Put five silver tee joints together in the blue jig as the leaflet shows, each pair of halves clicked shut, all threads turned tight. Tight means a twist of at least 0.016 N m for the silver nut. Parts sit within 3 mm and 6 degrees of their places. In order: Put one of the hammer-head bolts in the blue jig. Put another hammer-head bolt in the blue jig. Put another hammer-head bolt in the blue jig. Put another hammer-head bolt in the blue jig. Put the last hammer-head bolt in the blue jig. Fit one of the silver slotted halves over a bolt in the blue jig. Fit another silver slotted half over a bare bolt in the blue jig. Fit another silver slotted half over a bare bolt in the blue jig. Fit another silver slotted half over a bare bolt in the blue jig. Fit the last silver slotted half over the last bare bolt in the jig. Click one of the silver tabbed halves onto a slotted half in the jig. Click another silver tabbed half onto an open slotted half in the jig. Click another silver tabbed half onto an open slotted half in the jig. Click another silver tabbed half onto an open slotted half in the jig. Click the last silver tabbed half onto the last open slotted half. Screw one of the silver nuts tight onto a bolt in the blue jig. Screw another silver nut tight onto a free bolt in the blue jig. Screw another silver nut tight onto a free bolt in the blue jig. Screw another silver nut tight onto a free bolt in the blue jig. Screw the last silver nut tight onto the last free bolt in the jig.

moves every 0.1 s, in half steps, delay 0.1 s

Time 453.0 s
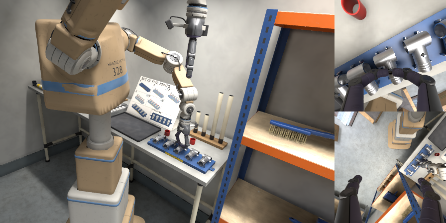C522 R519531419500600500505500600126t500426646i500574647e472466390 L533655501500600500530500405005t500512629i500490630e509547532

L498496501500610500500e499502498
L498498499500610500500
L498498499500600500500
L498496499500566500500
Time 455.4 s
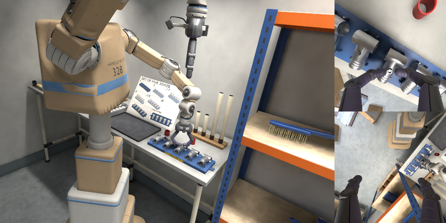C522 R519531419500600500505500600126t500426646i500574647e472466390 L534654501500600500599500517017t500517630i500484631e505559538

L496496499500390500500
L498496499502390501500
L496498501502388501500
L496498501500388500500
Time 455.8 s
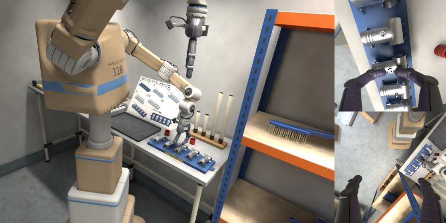C522 R519531419500600500505500600126t500426646i500574647e472466390 L534654501500600500554500584017t500517630i500484631e502563538

L498498501500390500500
L498496501500388500500
L496496499500388500500
L496498499500388500500
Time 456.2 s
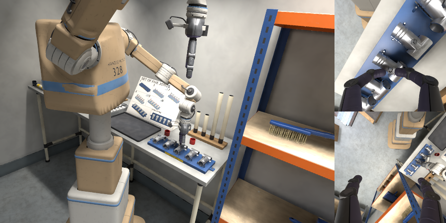C522 R519531419500600500505500600126t500426646i500574647e472466390 L534654501500600500474500597017t500517630i500484631e500567538

L496500499500388500500
L498500499501390498500
L498500501502388501500
L496500501500396500500
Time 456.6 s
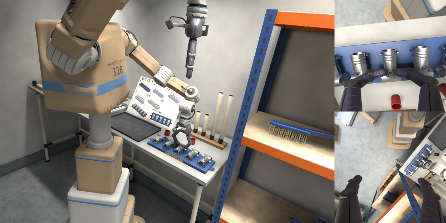C522 R519531419500600500505500600126t500426646i500574647e472466390 L534654500500600500411500545017t500517630i500484631e498570537

L496498501500436500500
L498498501501476498500
L498496499501496498500
hold
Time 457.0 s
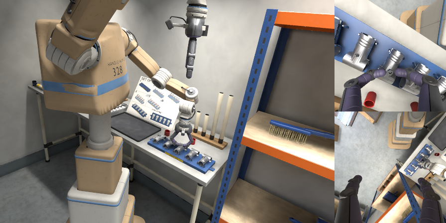C522 R519531419500600500505500600126t500426646i500574647e472466390 L534655501500600500400500507017t500517630i500484631e496572538

hold
L498498501500506500500t500495500i500505500
L498496501500514500500
L498496501500538500500i500505500
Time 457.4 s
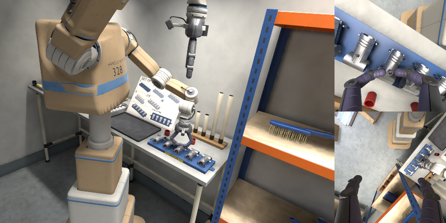C522 R519531419500600500505500600126t500426646i500574647e472466390 L534655501500600500400500510013t500515630i500485631e496572537

L498496501500564500500t500497500i500505500
L498496501500588500500t500502500i500501499
L496496501498604499500t500500499i500503498
L498498501498608499500t500498498i500506496
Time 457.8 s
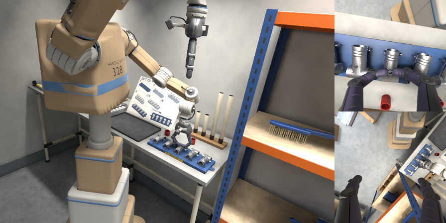C522 R519531419500600500505500600126t500426646i500574647e472466390 L534655500500600500419500559008t500513630i500489631e498569538

L498498501500610500500t500495497i500507496
L498496501500614500500t500496498i500506497
L496496501500610500500t500495498i500506497
L496496501500612500500
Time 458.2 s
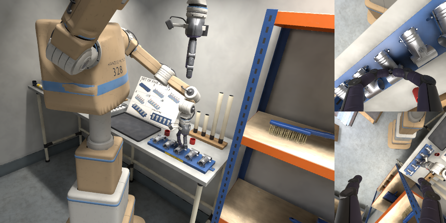C522 R519531419500600500505500600126t500426646i500574647e472466390 L534655501500600500489500599006t500512629i500490629e501566538

L498496501500610500500
L498496501500610500500i500507497
L498496499498612499500
L498496501500610500500
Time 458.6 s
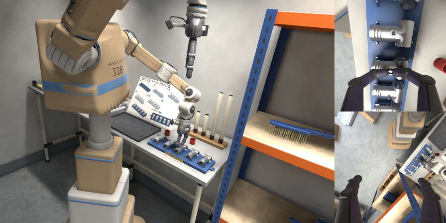C522 R519531419500600500505500600126t500426646i500574647e472466390 L533655501500600500566500575005t500512629i500490630e503562538

L498496501500612500500
L498496501500612500500
L498496501500610500500
L498496501500614500500
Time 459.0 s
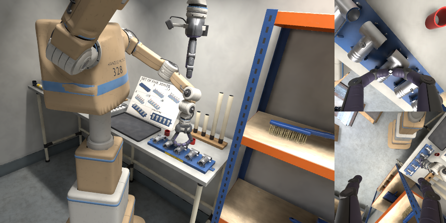C522 R519531419500600500505500600126t500426646i500574647e472466390 L534655501500600500600500502005t500512629i500490630e505558537

L498496499498612499500
L496496501498610499500e514474487
L496496501500612500500
L498496501500610500500
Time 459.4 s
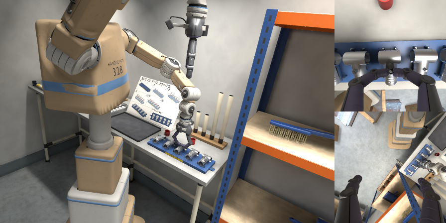C522 R519531419500600500505500600126t500426646i500574647e472466390 L533655501500600500567500426005t500512629i500490630e507553535

L498496499500610500500
L498496501498612499500
L498496501498610499500
L498496501500610500500
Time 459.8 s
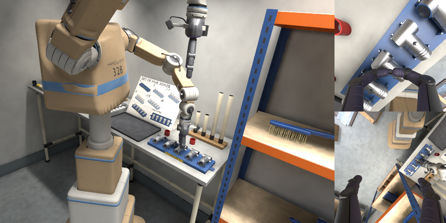C522 R519531419500600500505500600126t500426646i500574647e472466390 L533655501500600500491500400005t500512629i500490630e509548533

L498496501500604500500
L498496499500564500500
L498496501500524500500
hold
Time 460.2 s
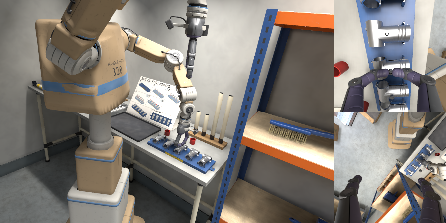C522 R519531419500600500505500600126t500426646i500574647e472466390 L533655500500600500436500423005t500512629i500490630e509545531

hold
L498496501500494500500t500497498i500505497
L498496501500486500500t500499499i500502499
L498496499500462500500t500501500i500499500
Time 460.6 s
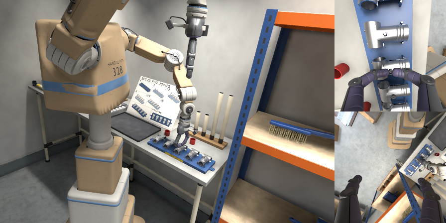C522 R519531419500600500505500600126t500426646i500574647e472466390 L533655501500600500438500422006t500512629i500490630e509545531

L498494501500434500500t500503500i500497500
L496494501500410500500t500505500i500496500
L496494501501396498500t500504500
L498494501501390498500t500502500i500497500
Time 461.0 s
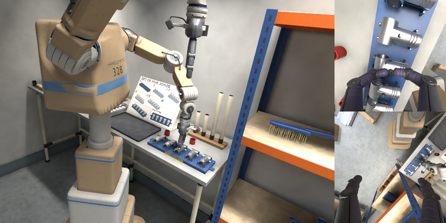C522 R519531419500600500505500600126t500426646i500574647e472466390 L534654500500600500486500401013t500516629i500487630e509548534

L498496501500390500500i500498500
L496498501500388500500i500498500
L496498501500388500500
L496498501500388500500t500500501
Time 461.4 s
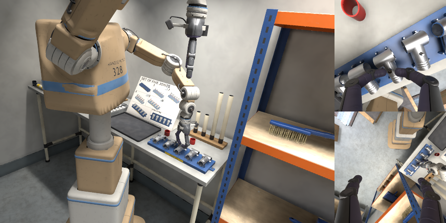C522 R519531419500600500505500600126t500426646i500574647e472466390 L533654500500600500564500423016t500517629i500484630e507553536

L496498501500388500500
L498498501500386500500
L498496501500390500500
L496496501500390500500
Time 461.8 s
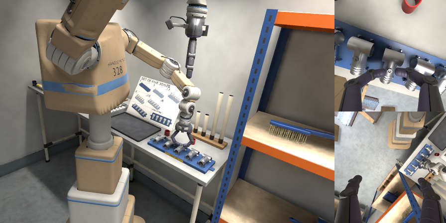C522 R519531419500600500505500600126t500426646i500574647e472466390 L534654501500600499600500497017t500517630i500484630e505558538

L496498501502390501500
L498498501501388502500
L496498499500388500500
L496498499500390500500
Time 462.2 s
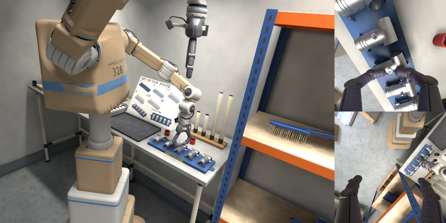C522 R519531419500600500505500600126t500426646i500574647e472466390 L534654501500600500570501571017t500517630i500484630e503562538

L498496501500388500500
L498496501500388500500
L496498501500388500500
L496498499500388500500
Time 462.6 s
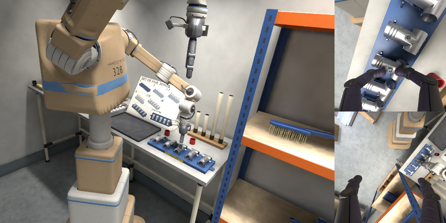C522 R519531419500600500505500600126t500426646i500574647e472466390 L534654501500600499493501600017t500517630i500484630e501566539

L496496499500390500500
L496498501502390501500
L498500501502390501500
L498500499501388498500
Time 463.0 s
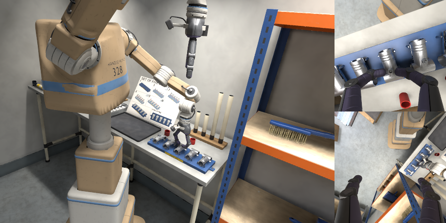C522 R519531419500600500505500600126t500426646i500574647e472466390 L533654501500600500422500563017t500517630i500484630e498569538

L498500499501396498500
L498500501500434500500
L496498501500476500500
hold
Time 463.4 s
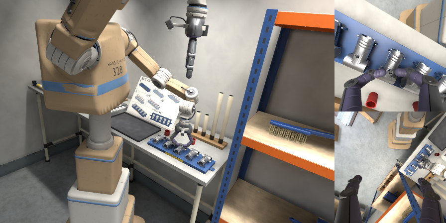C522 R519531419500600500505500600126t500426646i500574647e472466390 L534655501500600500400500507017t500517630i500483631e496572537

hold
L498498501500506500500t500495500i500505500
L498498501500514500500
L498496501500538500500i500499500
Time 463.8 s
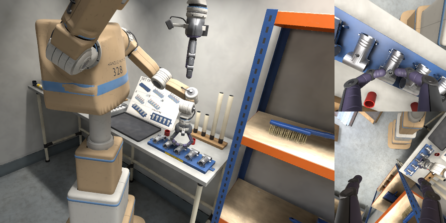C522 R519531419500600500505500600126t500426646i500574647e472466390 L534655501500600500400500510014t500515630i500485631e496572537

L496496501501564498500t500501500i500501499
L498496501499588498500t500500499i500504498
L498496501500602500500t500498497i500508496
L498496501500610500500t500496497i500509496
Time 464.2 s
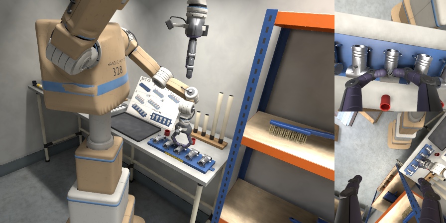C522 R519531419500600500505500600126t500426646i500574647e472466390 L533655501501600500419501559010t500513630i500487630e498569538

L498496501500610500500i500506497
L498496501500614500500t500496499
L496496501500610500500
L498496501500610500500t500496499i500505499
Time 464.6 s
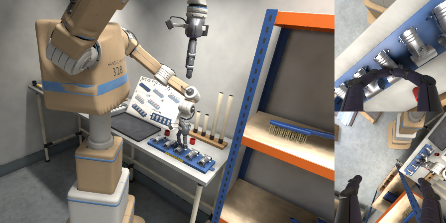C522 R519531419500600500505500600126t500426646i500574647e472466390 L534655500501600500490500599006t500512629i500490628e501566539

L498498501499610502500t500496498
L498496499500612500500i500506498e515474490
L498496499500610500500t500495498
L498498501500610500500
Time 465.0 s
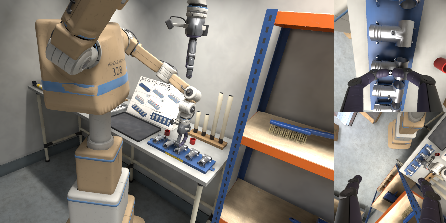C522 R519531419500600500505500600126t500426646i500574647e472466390 L534655501500600500567500574005t500512629i500490629e503561538

L498498501500610500500
L496498501500610500500
L496496499500614500500
L496496499500614500500
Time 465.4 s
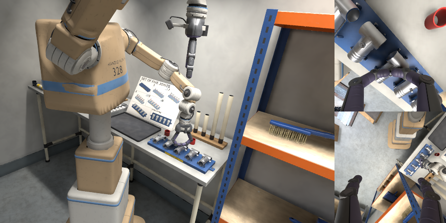C522 R519531419500600500505500600126t500426646i500574647e472466390 L534655501500600500600500501002t500510628i500492629e505557537

L496498499500610500500
L496498499500610500500
L496498499498612499500
L494498498498610499500
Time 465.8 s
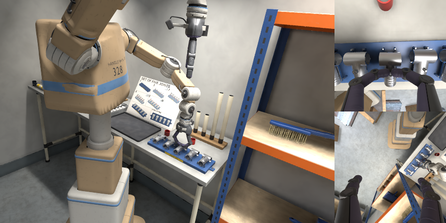C522 R519531419500600500505500600126t500426646i500574647e472466390 L534655501500600500568500427002t500510628i500491629e507553536

L494498498500612500500
L496496499500614500500i500506498
L496496501500612500500
L496498501500610500500
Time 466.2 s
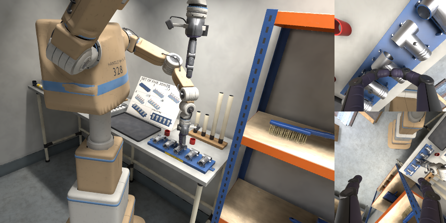C522 R519531419500600500505500600126t500426646i500574647e472466390 L534655501500600500491500400000t500509628i500492629e509548533

L498498501500602500500t500497499i500505498
L498498501500564500500t500496499
L497498503498524499500i500504498e499504504
Li500504499
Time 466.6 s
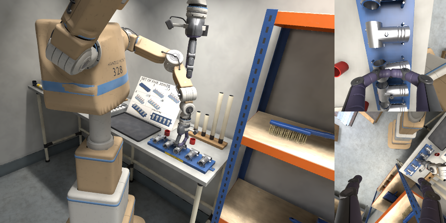C522 R519531419500600500505500600126t500426646i500574647e472466390 L533655500500600500436500423000t500507628i500496628e509545532

Lt500497499
hold
L498498501500496500500t500498500i500503499
L498496501500492500500t500503501i500497500
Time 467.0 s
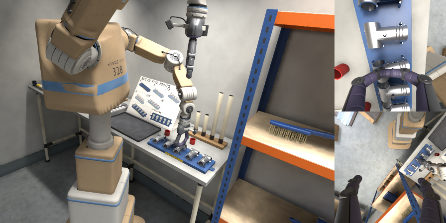C522 R519531419500600500505500600126t500426646i500574647e472466390 L533654500500600500436500423000t500506628i500496628e509546532

L498496501500478500500t500508502i500490502
L498494501501452498500t500511503i500488502
L497494503501426498500t500508501i500489502
L496494501500406500500i500493501
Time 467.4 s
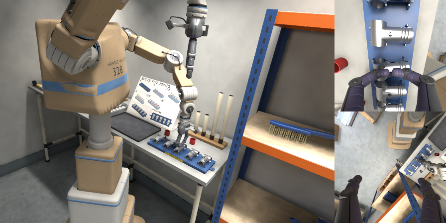C522 R519531419500600500505500600126t500426646i500574647e472466390 L534654500500600500457500410011t500515630i500487630e509547534

L496496501500392500500i500497500
L498498501500390500500
L498498501500388500500i500501500
L496498501500386500500
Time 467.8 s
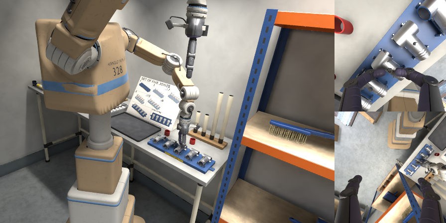C522 R519531419500600500505500600126t500426646i500574647e472466390 L534654501500600500535500406018t500517630i500483631e507552536

L498498501500390500500
L498496501500390500500
L496496501502388501500
L496498499502388501500
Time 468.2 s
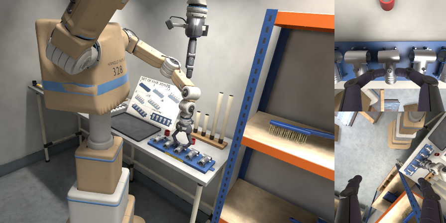C522 R519531419500600500505500600126t500426646i500574647e472466390 L534654501500600500593500463017t500517630i500484631e506557538

L496498499500388500500
L496498499500388500500
L498496501500388500500
L496496501500390500500
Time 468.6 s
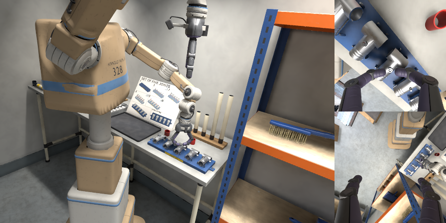C522 R519531419500600500505500600126t500426646i500574647e472466390 L534654500500600500589500545017t500517630i500484631e503561538

L496498501500390500500
L498498501500390500500
L498498501500388500500
L496498501502388501500
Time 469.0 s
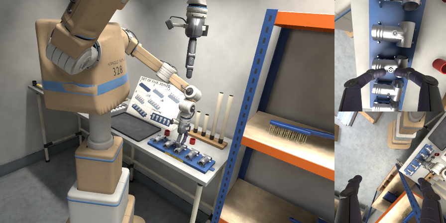C522 R519531419500600500505500600126t500426646i500574647e472466390 L534654501500600499526501596017t500517630i500484631e501565539

L496496501502390501500
L498496499500390500500
L496498499500390500500
L496500499501390498500
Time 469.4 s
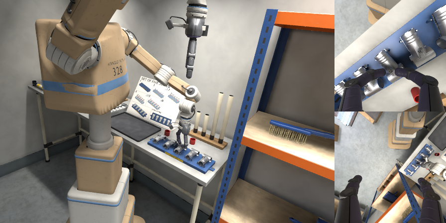C522 R519531419500600500505500600126t500426646i500574647e472466390 L534654501500600500447500585017t500517630i500484631e499568538

L498500501501386498500
L498502501500388500500
L498500501500410500500
L496498499500454500500
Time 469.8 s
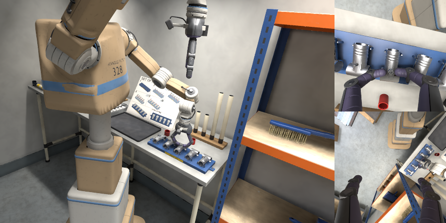C522 R519531419500600500505500600126t500426646i500574647e472466390 L533655501500600500402500519017t500517630i500484631e496572537

hold
hold
L498496501501500498500
hold
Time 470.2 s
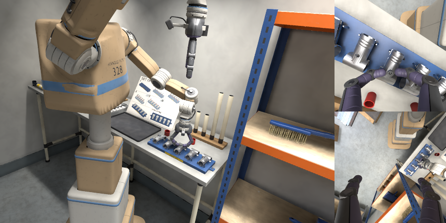C522 R519531419500600500505500600126t500426646i500574647e472466390 L533655500500600500400500507017t500517630i500484631e496573537

hold
L497498503t500495500i500505500
L499498504
Li500505500
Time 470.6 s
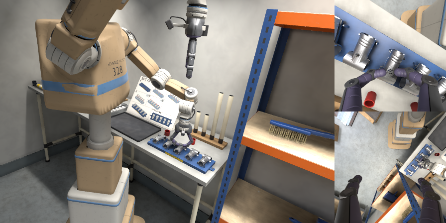C522 R519531419500600500505500600126t500426646i500574647e472466390 L534655501500600500400500507012t500514630i500486631e496573538

L498496501500504500500t500501500i500501499
L496496501500512500500t500500499i500504498
L496498501500524500500t500498498i500506496
L498496501500542500500
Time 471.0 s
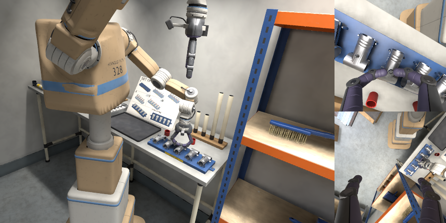C522 R519531419500600500505500600126t500426646i500574647e472466390 L534655501500600500401500516010t500514629i500487631e496572538

L498496501500562500500t500497498i500506497
L498496501500582500500t500497499
L498496501500598500500
L497496503500606500500i500503499
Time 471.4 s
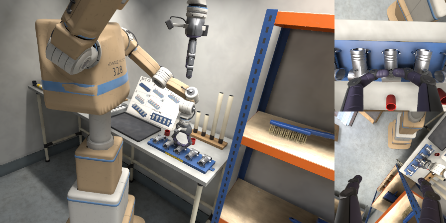C522 R519531419500600500505500600126t500426646i500574647e472466390 L534655501500600500427500568006t500513629i500490629e498570538

L498496501498608499500t500497499
L498498501500610500500i500504499
L498496501500610500500
L498496501500608500500
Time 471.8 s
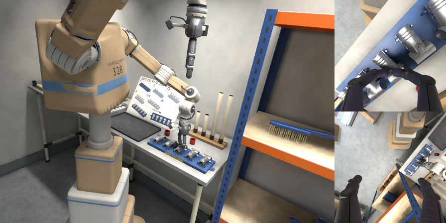C522 R519531419500600500505500600126t500426646i500574647e472466390 L534655501501600500499500600006t500512629i500490629e500566538

L498498501500608500500
L498498501500608500500
L496496501499610502500
L498496501500610500500
